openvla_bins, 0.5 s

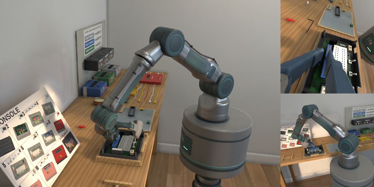R -112 189 1240, 8 42 91, 99 9 -13, 13. Base. Camera 660, 4 -94 -35

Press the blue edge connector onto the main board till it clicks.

128 115 121 128 128 128 35 128 128 128
